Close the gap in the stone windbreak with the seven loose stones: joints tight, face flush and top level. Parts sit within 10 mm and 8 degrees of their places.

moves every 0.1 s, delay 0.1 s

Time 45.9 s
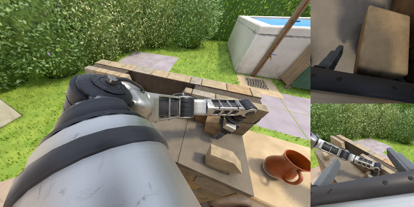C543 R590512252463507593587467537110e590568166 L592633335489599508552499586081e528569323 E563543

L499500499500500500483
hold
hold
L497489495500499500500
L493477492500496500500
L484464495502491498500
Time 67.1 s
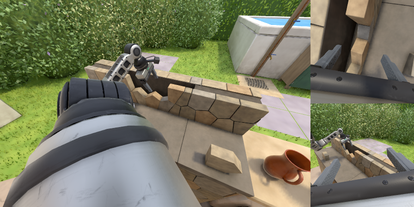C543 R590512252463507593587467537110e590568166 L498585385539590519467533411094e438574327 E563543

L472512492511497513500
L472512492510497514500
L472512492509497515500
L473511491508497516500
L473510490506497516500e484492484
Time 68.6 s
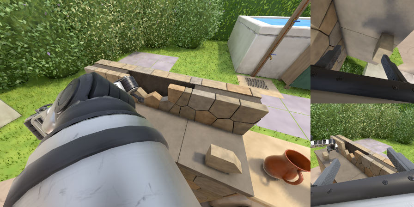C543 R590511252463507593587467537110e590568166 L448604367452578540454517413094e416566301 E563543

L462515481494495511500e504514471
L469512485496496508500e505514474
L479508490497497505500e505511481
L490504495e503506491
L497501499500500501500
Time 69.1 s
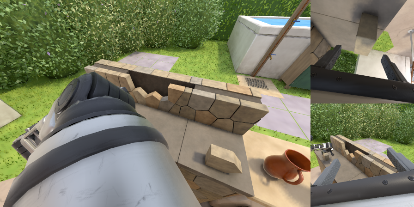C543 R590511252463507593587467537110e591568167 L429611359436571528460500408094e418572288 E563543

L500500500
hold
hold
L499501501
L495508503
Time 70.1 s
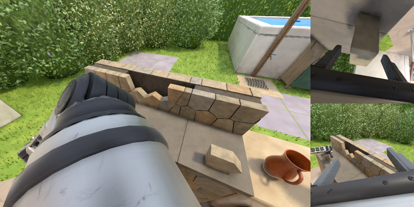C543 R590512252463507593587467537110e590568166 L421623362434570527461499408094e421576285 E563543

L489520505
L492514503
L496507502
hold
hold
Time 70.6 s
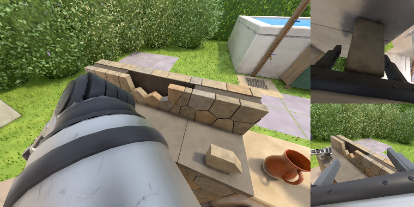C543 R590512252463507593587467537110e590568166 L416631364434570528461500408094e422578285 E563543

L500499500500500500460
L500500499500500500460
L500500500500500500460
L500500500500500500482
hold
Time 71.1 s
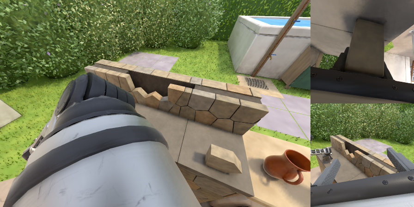C543 R590512252463507593587467537110e590568167 L417631364434570528461500408052e422578285 E563543

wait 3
L501488501501501499500e495494499
L505476502502502498500e492491498
L518464506505503495500e494493498
L533459507507504491500e498498499
L541463508508505488500e502502500
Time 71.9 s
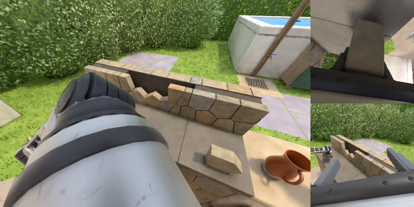C543 R590511252463507593587467537110e591568166 L420624364439573531459504409052e420575284 E563543

L541471509508506486500e504505501
L539478509507505484500e505506502
L536481508505505484500e506507502
L533482507504505484500e507507502
L531484505503504483500e506507502
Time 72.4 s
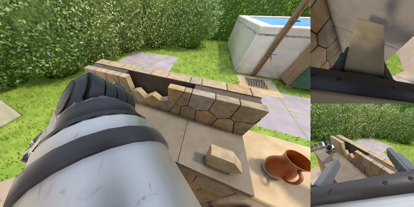C543 R590511252463507593587467537110e591568166 L441611369466583544455526415052e423578284 E563543

L529486504501504483500e506507504
L528486504500504483500e507507506
L526486503499503483500e507506508
L525487502498503483500e506506509
L524487502496503484500e506506512
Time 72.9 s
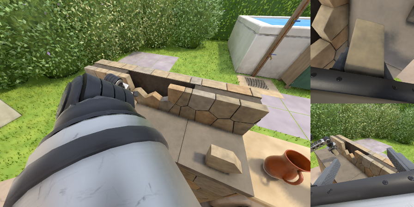C543 R590512252463507593587467537110e590568166 L457606371498590545460540417052e426582287 E563543

L524487502495503484500e507505513
L524487502495503484500e508505513
L523487500494503484500e508505514
L523486501493504484500e508504517
L524486501492504485500e508502519
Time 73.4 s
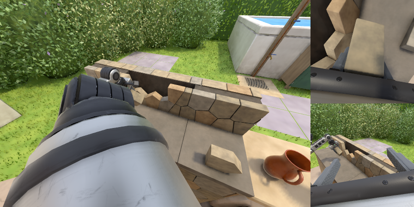C543 R590512252463507593587467537110e590568166 L470601373529590534469542415052e431585294 E563543

L524486503491503486500e508500521
L524486503490504486500e503496522
L525485503489504486500e499491523
L526485504488504488500e501490526
L527484507487505489500e500485530
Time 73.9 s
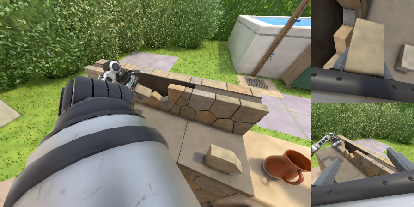C543 R590511252463507593587467537110e591568166 L483595374555583513473533409052e434584306 E563543

L528484511486505490500e503482533
L528486517486506491500e512482538
L528487523486506492500e519481542
L525490530487506493500
L521494534488505495500
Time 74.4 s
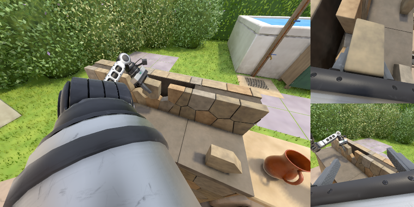C543 R590512252463507593587467537110e590568166 L499590382568572485467512406052e439575326 E563543

L515499528491504496500
L510501518495503497500
L505500508498501499500
hold
L499496499500500499500
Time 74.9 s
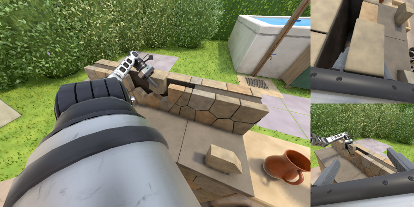C543 R590512252463507593587467537110e590568166 L507591395570565470461500408052e450564342 E563543

hold
L500497499
L502502497499500498500
L505507495499500497500
L507511495
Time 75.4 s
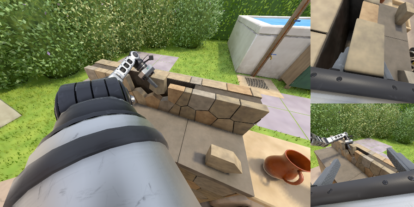C543 R590512252463507593587467537110e590568166 L507592395570565470461500408052e450565342 E563543

L508511496500500498500
L508510495
L506508496
L505506497
L504505498
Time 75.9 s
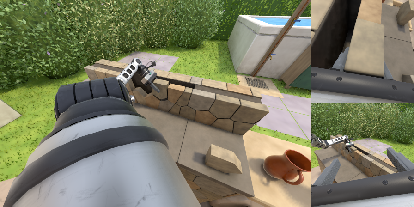C543 R590512252463507593587467537110e590568166 L512600392571563470461500408052e452569340 E563543

L503502498
L501500498499500498500
L501500498
hold
hold
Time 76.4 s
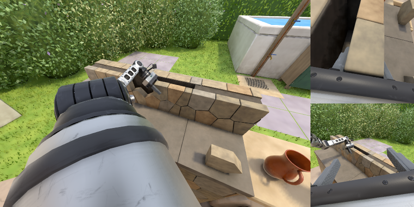C543 R590512252463507593587467537110e591568166 L513603392572563470461500408052e453570340 E563543

L499497500500500499500
hold
hold
hold
L499496500
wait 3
L500499499500500500540
L500499499500500500540
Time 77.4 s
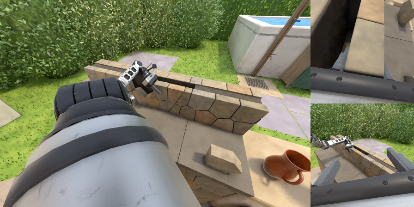C543 R590512252463507593587467537110e590568166 L513602392572563470461500408054e453570340 E563543

L499502499500500501524
hold
L500499499499500500500
L501486498
L502471497
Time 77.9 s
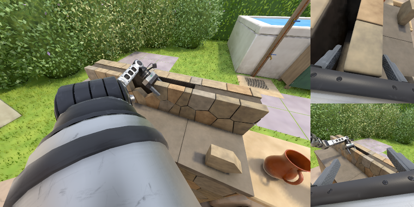C543 R590512252463507593587467537110e590568166 L513601392572563470461500408093e453570340 E563543

L503458495500501500500
L506453491499501499500
L512456481498500497500
L518464471498500496500
L523476462498501496500
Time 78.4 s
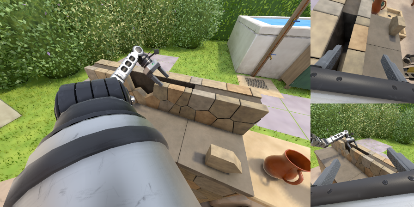C543 R590512252463507593587467537110e590568166 L517579386573561469461500408093e450567341 E563543

L527488457498501496500
L528497456498500495500
L528503455497500494500
L529506455497500493500
L529506455496500492500
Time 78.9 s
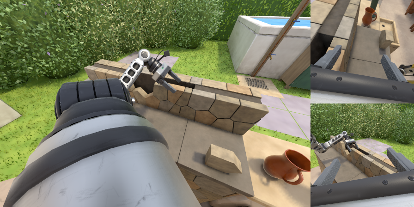C543 R590512252463507593587467537110e590568167 L532575362578553467461500408093e450578332 E563543

L529506455496501492500
L528506455496501492500
L528505455496500492500
L528505456497500492500
L528505456497500492500
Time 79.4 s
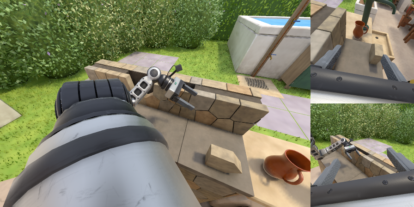C543 R590512252463507593587467537110e590568166 L548578337585538464461500408093e453590317 E563543

L528506456496500492500
L528506456497500493500
L527508456497500493500
L526512457497500494500
L525518459498500495500
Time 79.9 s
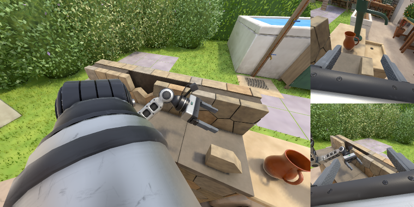C543 R590512252463507593587467537110e590568166 L564582313589524462461500408093e459599301 E563543

L523527464499500496500
L519535471498500496500
L512540481498500497500e502502473
L506542489499500498500
L502535495
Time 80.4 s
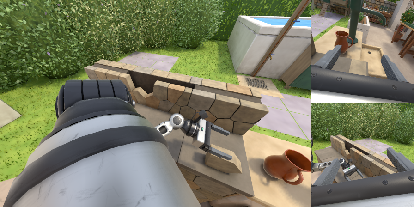C543 R590512252463507593587467537110e590568167 L574599297591516461461500408093e462602284 E563543

L500524499500500499500
L500512500
L500504501
hold
hold
L502510499
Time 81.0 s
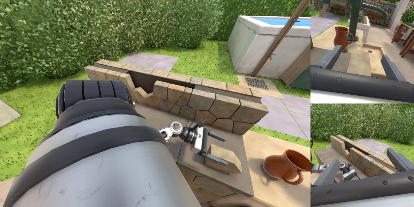C543 R590512252463507593587467537110e590568166 L574608296591515461460500408093e462602281 E563543

L505520498
L508529497
L509533497499500501500
L509533497
L508529497
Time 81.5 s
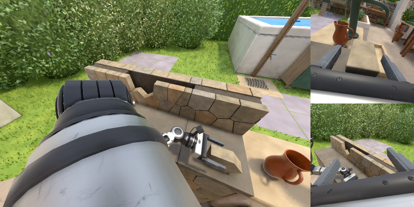C543 R590512252463507593587467537110e590568166 L577619295591515461460500408093e466603280 E563543

L506522498
L504516498
L502508499
hold
hold
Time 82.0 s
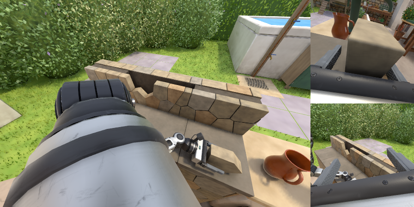C543 R590512252463507593587467537110e590568166 L580630294591515460460499408093e470603280 E563543

L500500500500500500460
L500500500500500500460
L500500500500500500460
L500500500500500500472
hold
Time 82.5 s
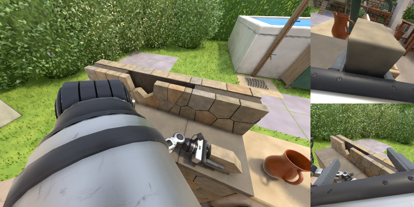C543 R590512252463507593587467537110e590568166 L580630294591515460460499408053e470603280 E563543

hold
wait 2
L499488502501499500500
L496476505
L486464514
L475461522
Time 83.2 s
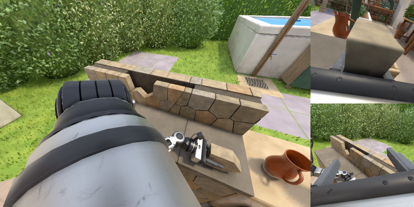C543 R590512252463507593587468537110e590568166 L579627295591518462461500408051e467603280 E563543

L466465528501499498500
L464469531502497499500
L463475534504494500500e473491503
L462479535506492501500
L461480536507490503500
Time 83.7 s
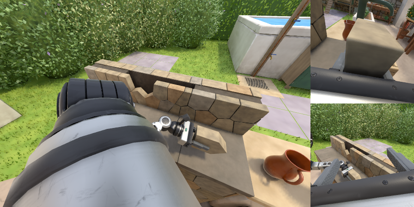C543 R590512252463507593587467537110e590568166 L561613310592520467466503406052e453599285 E563543

L462481536509489504500
L463481536510489505500
L463482534511489507500
L465483532511489508500
L468484530511490509500
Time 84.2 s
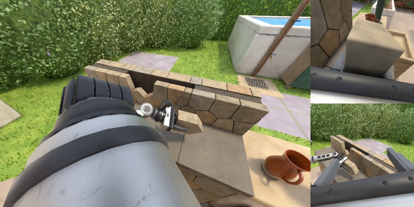C543 R590512252463507593587467537110e590568166 L540605329593536490483516403052e437591285 E563543

L470485529511491510500
L471486527511492511500
L472487526510493513500e490491507
L472487525509494513500e491491511
L473487524509494514500e489488515
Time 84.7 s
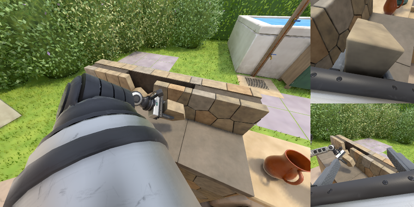C543 R590512252463507593587467537110e590568166 L523601344581557512492531405052e428584288 E563543

L473487523508495515500e489486518
L474487522508496515500e491485520
L473487522507497516500e492484522
L473487522506497516500e493483523
L472487523505498516500e493481524
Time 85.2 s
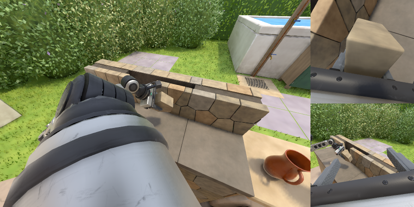C543 R590511252463507593587467537110e590568166 L509597356558577527488540409052e423576298 E563543

L471487522504498517500e494480525
L471485523503499517500e497481525
L470485524502500517500e503489524
L468484525501500518500e505490524
L467483527499500518500e504483526
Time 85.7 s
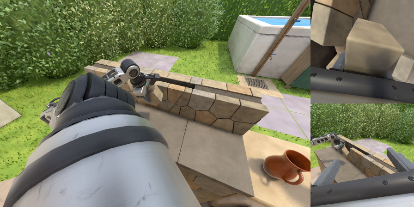C543 R590511252463507593587467537110e590568166 L493592368529591531476538411052e421567312 E563543

L468482530497500517500e503476528
L469482535496500517500e506474530
L472482539495501516500e511472533
L484483545494501515500e519468539
L497487548494501513500e528464543
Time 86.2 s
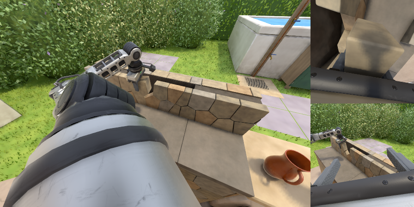C543 R590512252463507593587467537110e591568166 L476587385497597523465520409052e425555328 E563543

L510496546494501511500
L516505538495501509500
L513509523497501507500
L508510508498500505500
L503504501
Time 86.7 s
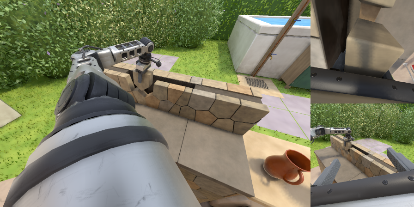C544 R590511252463507593587468537110e590567166 L479590406478597511461501408052e442536347 E563543

hold
hold
hold
hold
hold
hold
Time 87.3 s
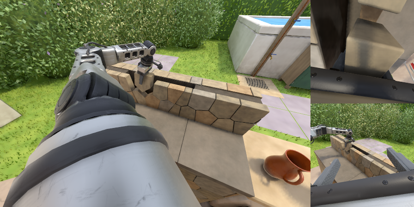C543 R590511252463507593587467537110e591567166 L480593406476597510461500408052e444534348 E563543

L501493498
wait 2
L501493499
hold
L502497498
L504504497500501499500
L506509496e502502500
L507511496499500499500e503503500
L507509497500500498500e504500503
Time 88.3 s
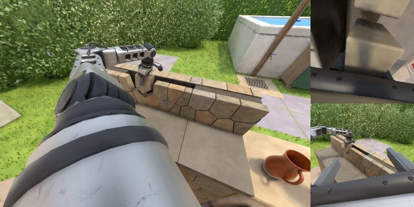C543 R590511252463507593587467537110e591567166 L481597406477597510460500408052e444535348 E563543

L506507497
L505505496500500500500
L504503497
L503502498
L503500498
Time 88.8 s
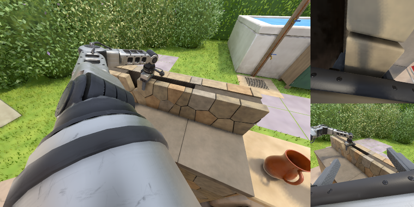C543 R590511252463507593587467537110e590568166 L484604404478597510460500408052e446534349 E563543

L503499498
hold
hold
L501495499500500500500
hold
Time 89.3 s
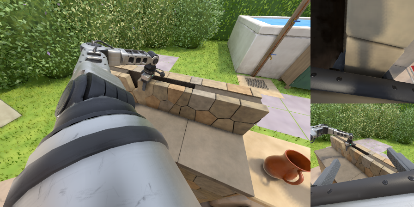C543 R590512252463507593587467537110e591568166 L484605405477597510461500408052e447532350 E563543

hold
hold
L501494499
hold
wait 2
L500499499500500500540
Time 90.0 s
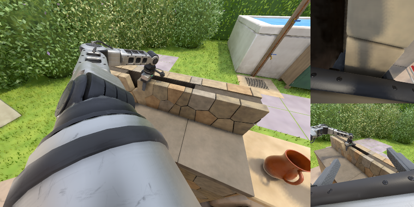C543 R590511252463507593587467537110e591568166 L484604404476597510461500408052e447533350 E563543

L500499499500500500540
L499499498500500500534
L499502499
L500499499
L504487497499501498500
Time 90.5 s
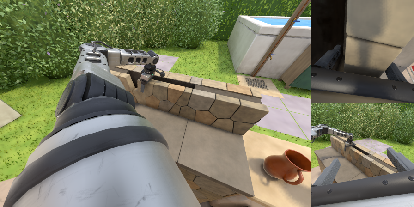C543 R590512252463507593587467537110e590568166 L484604405477597510461500408094e447533350 E563543

L509475495499501496500
L510464493503500494500
L509459490507500491500
L504465483509500488500
L498476477509500486500e475538473
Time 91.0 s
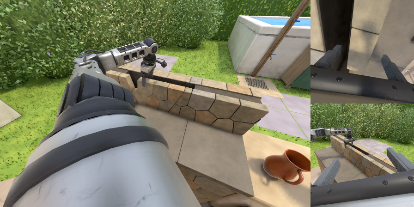C543 R590512252463507593587467537110e590568166 L489587401489598517461511409094e441540346 E563543

L493489475509500485500e474538467
L491500475508500485500
L490506476507500484500
L491509478506500483500
L491510479504500483500
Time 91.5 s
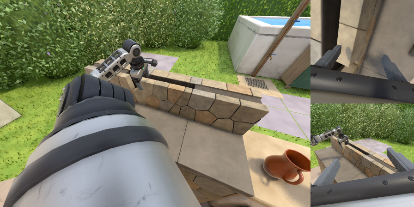C543 R590511252463507593587467537110e591568167 L485584387518593532468537413094e428562327 E563543

L492511479502500483500
L492512479500501483500
L491512479498502483500
L490512478496502483500
L490512477493503484500
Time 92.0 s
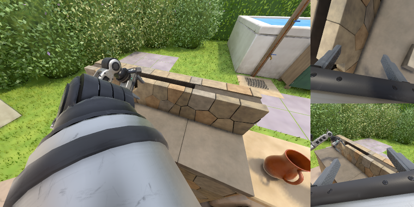C543 R590511252463507593587467537110e591568167 L480590376547582533480546413094e426578303 E563543

L490512476491504486500
L490513476489505488500
L490513476488507489500
L490513476487508490500
L490513476486508492500
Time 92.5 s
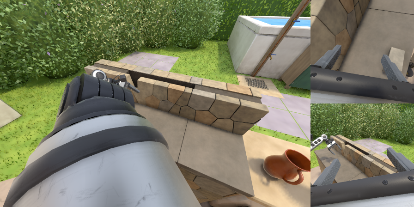C543 R590511252463507593587467537110e591568167 L474597362569571512482533407094e428583289 E563543

L490515475486508493500
L490517473486509494500e491491495
L490520472486510495500e486485495
L491524473487509496500e491490497
L495527476488508497500
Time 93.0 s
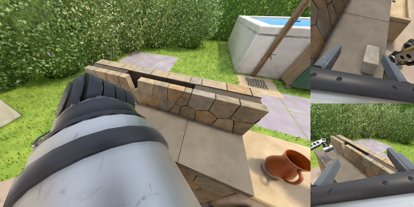C543 R590512252463507593587467537110e591568167 L469607348577562482469511406094e424580286 E563543

L501525483491507498500
L504519491494505499500e499499506
L503510496e497497505
L500503499499501500500
hold
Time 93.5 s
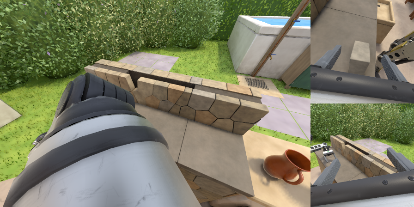C543 R590511252463507593587467537110e591568166 L469617341576556468461501408094e423579287 E563543

hold
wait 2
L500501501
hold
hold
L501502500
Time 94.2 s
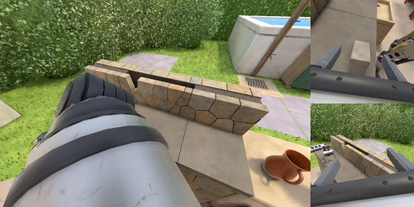C543 R590511252463507593587467537110e591568166 L469617341576556468460501408094e423579287 E563543

L505513498500500501500
L510525495500499502500
L514533494
L515536494500500501500
L513531494
